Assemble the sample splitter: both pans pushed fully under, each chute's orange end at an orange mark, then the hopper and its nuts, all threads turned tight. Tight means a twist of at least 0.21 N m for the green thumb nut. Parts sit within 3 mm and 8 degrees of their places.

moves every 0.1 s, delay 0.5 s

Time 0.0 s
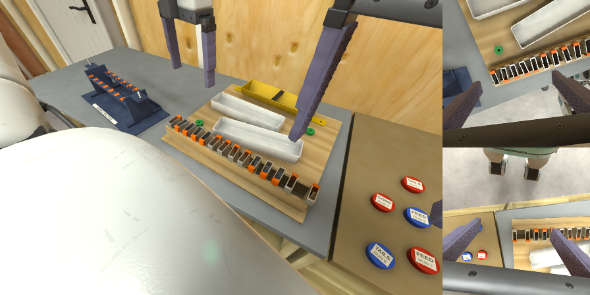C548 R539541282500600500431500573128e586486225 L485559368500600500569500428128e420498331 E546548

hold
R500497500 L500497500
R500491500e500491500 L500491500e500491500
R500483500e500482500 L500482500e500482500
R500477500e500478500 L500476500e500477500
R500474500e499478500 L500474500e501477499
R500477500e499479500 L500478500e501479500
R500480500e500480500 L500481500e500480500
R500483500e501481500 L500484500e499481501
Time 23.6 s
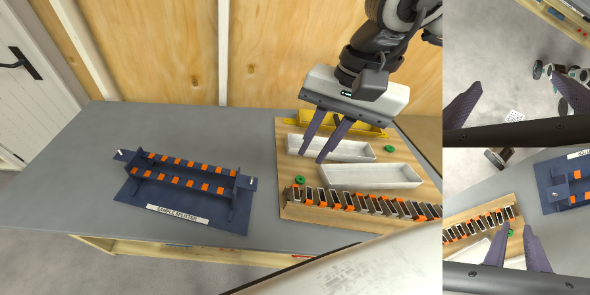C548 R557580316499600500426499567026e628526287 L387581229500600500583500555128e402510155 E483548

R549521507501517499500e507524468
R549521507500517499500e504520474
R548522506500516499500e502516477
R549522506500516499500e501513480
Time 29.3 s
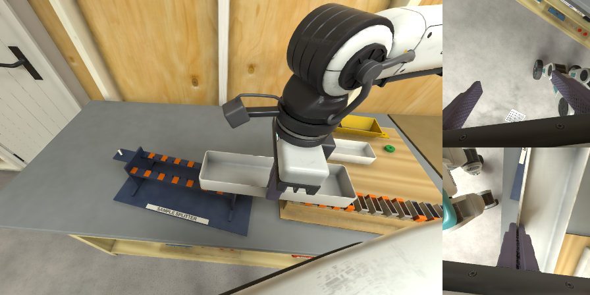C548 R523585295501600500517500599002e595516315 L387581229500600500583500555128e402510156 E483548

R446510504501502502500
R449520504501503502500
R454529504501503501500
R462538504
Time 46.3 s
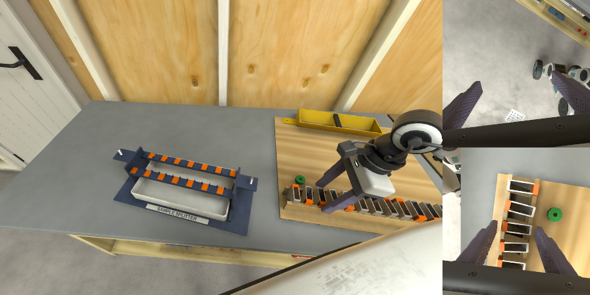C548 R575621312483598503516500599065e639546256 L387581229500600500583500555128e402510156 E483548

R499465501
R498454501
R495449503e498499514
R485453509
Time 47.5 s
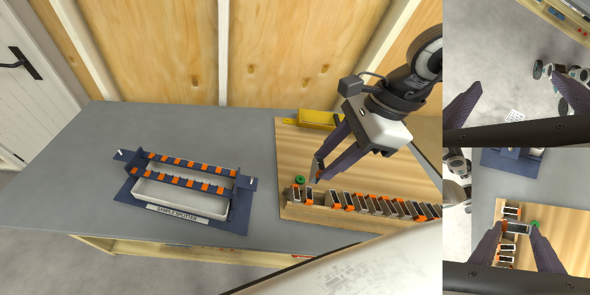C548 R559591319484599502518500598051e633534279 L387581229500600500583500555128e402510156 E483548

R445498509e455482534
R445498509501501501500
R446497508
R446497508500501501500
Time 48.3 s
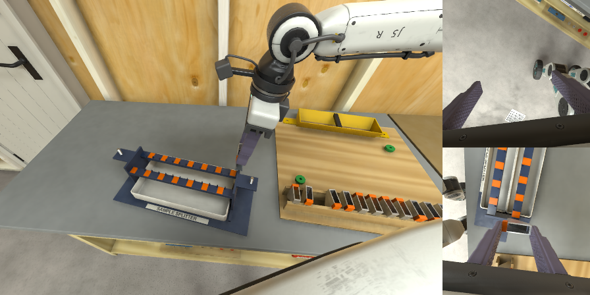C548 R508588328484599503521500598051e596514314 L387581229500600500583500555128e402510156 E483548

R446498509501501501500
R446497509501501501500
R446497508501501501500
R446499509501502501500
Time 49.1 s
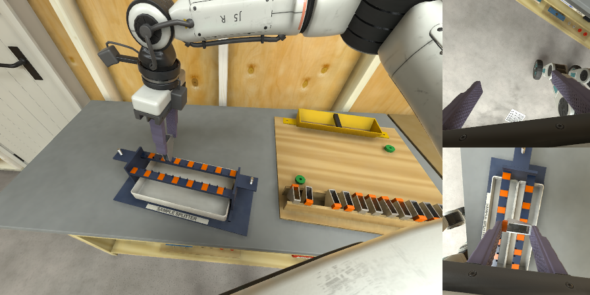C548 R460586334484599503524501597051e548514320 L387581229500600500583500555128e402510156 E483548

R496505503501501500500
hold
R501500501500500500500
hold
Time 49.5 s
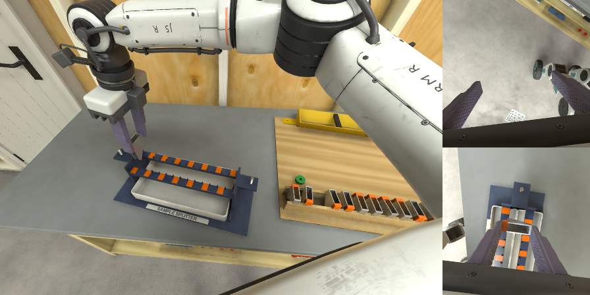C548 R444591337483599504525501597051e528520316 L387581229500600500583500555128e402510156 E483548

R501502500
R500512500
R500523501500499500500
R498530502
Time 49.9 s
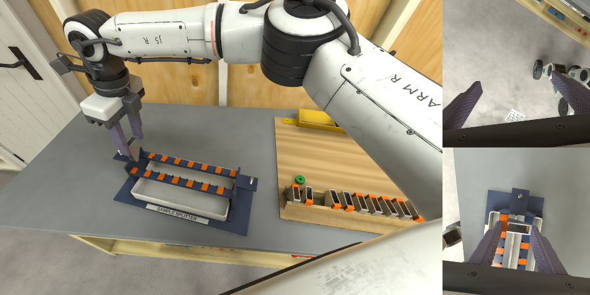C548 R443592337483598504526500597051e527521315 L387581229500600500583500555128e402510156 E483548

R496532502
R496527500
R499519500501500500511
R500509500
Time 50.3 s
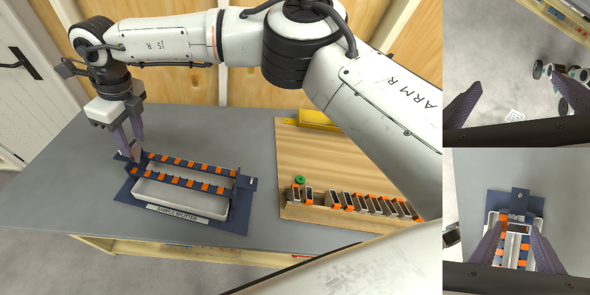C548 R443597337483599504525500597051e527524316 L387581229500600500583500555128e402510156 E483548

hold
hold
hold
hold
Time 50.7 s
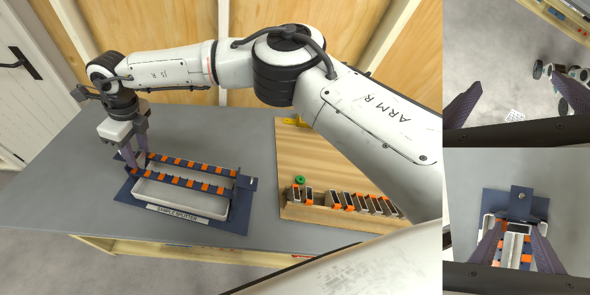C548 R442609338483599504525500597051e525530316 L387581229500600500583500555128e402510156 E483548

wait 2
R505484500
R513470498500500500506
R529471494e531473510
R544482491499499499500
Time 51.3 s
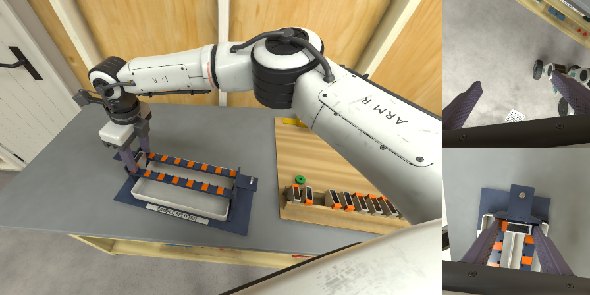C548 R442609338483598505525500597062e525530316 L387581229500600500583500555128e402510156 E483548

R552490491
R554495490499499498500
R554498489499498498500
R554499489499498498500
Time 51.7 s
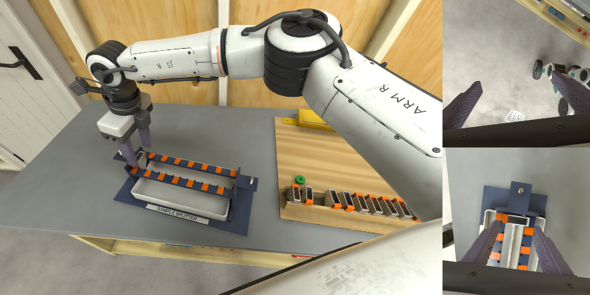C548 R451599336483598505525499597062e533522318 L387581229500600500583500555128e402510156 E483548

R555499490499499498500
R555498490499499498500e549494495
R554498490499499498500e548494491
R554498490499499498500
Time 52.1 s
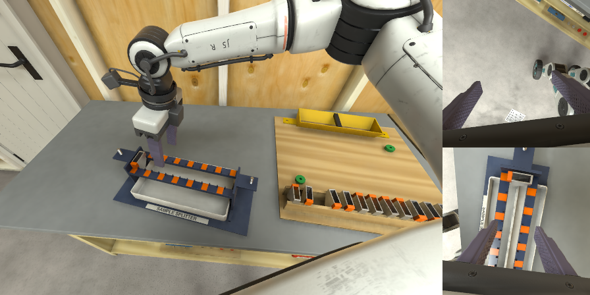C548 R472596332484599504523499597068e556516322 L387581229500600500583500555128e402510156 E483548

R555498490499499498500
R555498490499498497500
R554499489
R554500490499499498500
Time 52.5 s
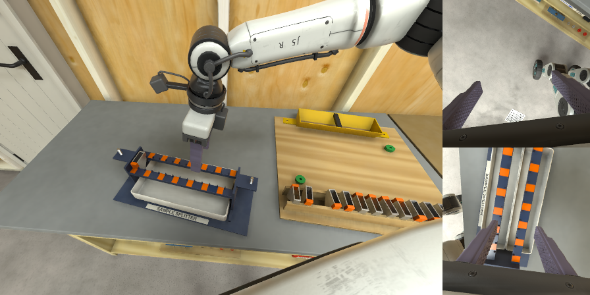C548 R498595327486599504521499598068e578513320 L387581229500600500583500555128e402510156 E483548

R553502490499499498500e546511470
R551505491499499498500
R549510491499499498500
R546516491499499498500
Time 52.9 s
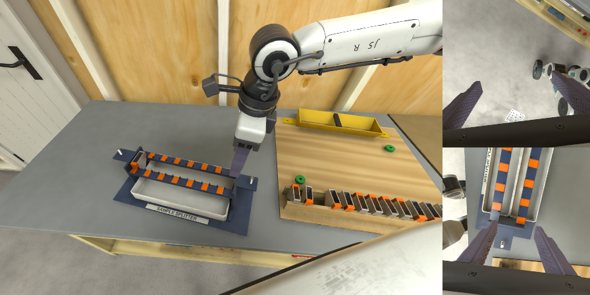C548 R519594323488599503519499598068e601516311 L387581229500600500583500555128e402510156 E483548

R540522493500499498500
R534528494500499498500
R525533495
R516536496
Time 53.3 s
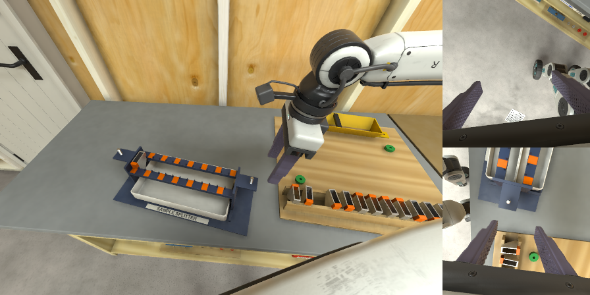C548 R541596318489599502518500598068e621523297 L387581229500600500583500555128e402510156 E483548

R509535499500500499500
R504530500500500499500
R501518500
hold
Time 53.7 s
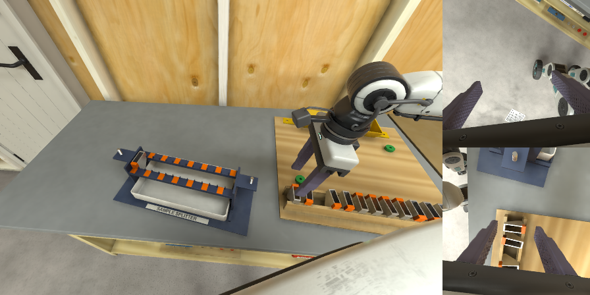C548 R556608315490600502517500599068e631533284 L387581229500600500583500555128e402510156 E483548

hold
hold
R500500500
R500500500500500500460
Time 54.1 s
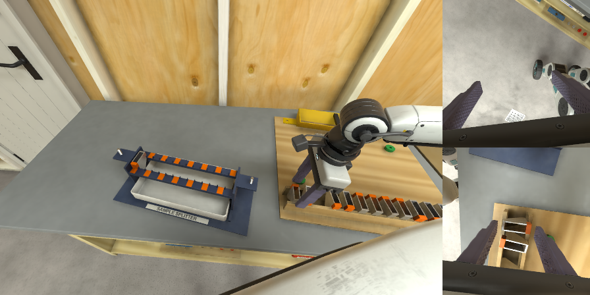C548 R558620315491600501516500599068e631536284 L387581229500600500583500555128e402510155 E483548

R500500500500500500460
R500500500500500500460
hold
R500500500500500500460
R500500500500500500490
R500497500500500500490
R500483500500500500490
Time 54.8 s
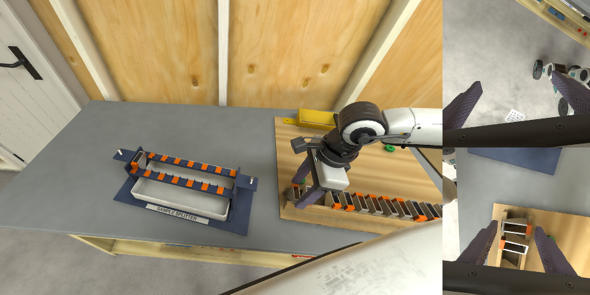C548 R558620315491600502516500599057e631536284 L387581229500600500583500555128e402510156 E483548

R498467500
R493456501
R486453503
R474458505499501500500
R463466507
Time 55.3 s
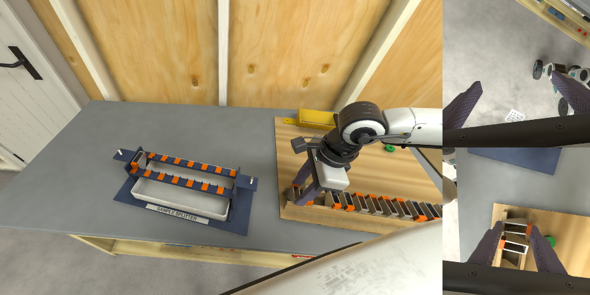C548 R558619315491600501516500599051e631536283 L387581229500600500583500555128e402510156 E483548

R455476508500501500500e464470540
R451484509500501500500e459471539
R449490510e455477536
R448494510500501501500e454482531
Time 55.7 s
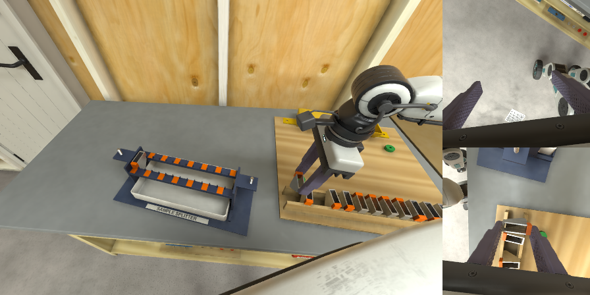C548 R554600316491600502517500599051e628530288 L387581229500600500583500555128e402510156 E483548

R448496510500502501500
R448497509
R448497509501501501500
R448497510501501501500
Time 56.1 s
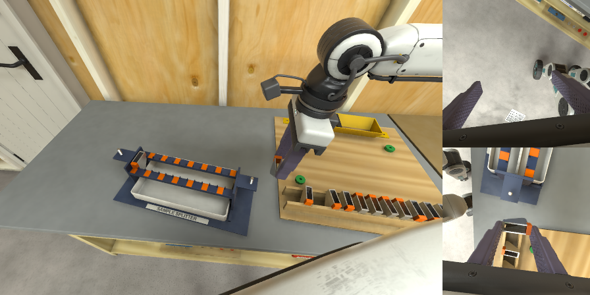C548 R534591320492600501518500598051e610518306 L387581229500600500583500555128e402510156 E483548

R448497510501502501500
R449497510e450496508
R448497511501501501500e450497504
R448497511500501501500e450500501
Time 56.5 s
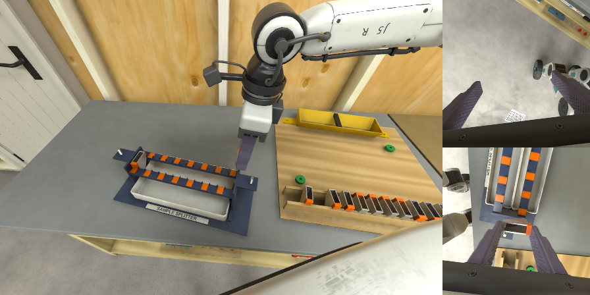C548 R511589324492600501520501598051e588513317 L387581229500600500583500555128e402510156 E483548

R448497510500501501500
R448496510501501501500
R449499511
R451502511501501501500
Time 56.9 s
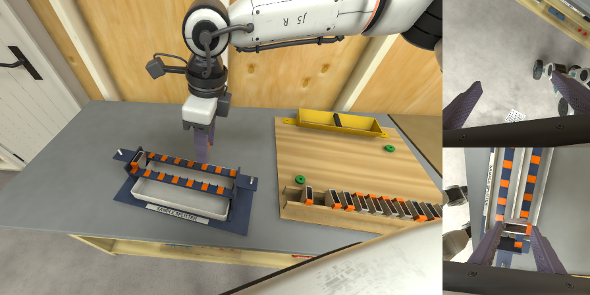C548 R488587328492600502523500597051e565512321 L387581229500600500583500555128e402510156 E483548

R461511509
R473517507501501500500
R487513505
R497505503
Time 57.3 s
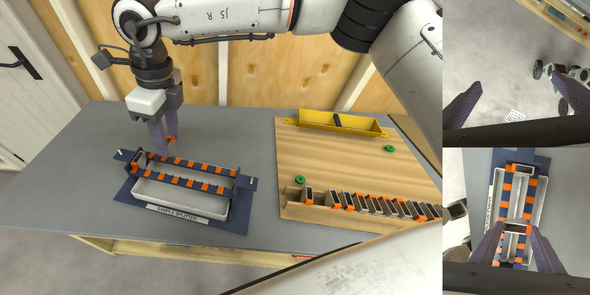C548 R462586333492600501524501597051e541514319 L387581229500600500583500555128e402510156 E483548

R501501502501500501500
R501500501
hold
R500501500
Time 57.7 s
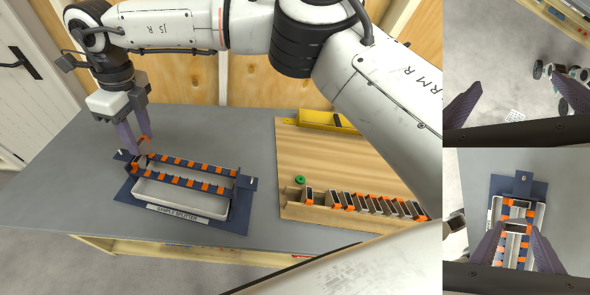C548 R449591335492600501526501597051e527520315 L387581229500600500583500555128e402510156 E483548

R500511500
R499523501
R497530501
R495532501
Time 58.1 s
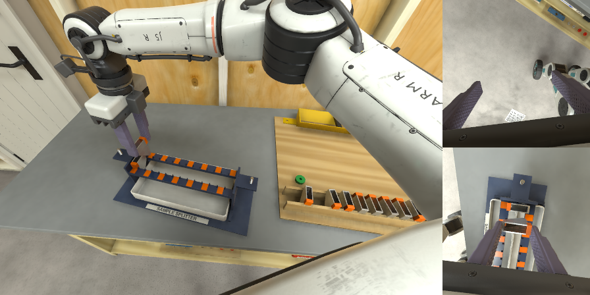C548 R449591336491600502526500597051e527520315 L387581229500600500583500555128e402510156 E483548

R496527501
R499519501500500500511
R500509500
R501503500
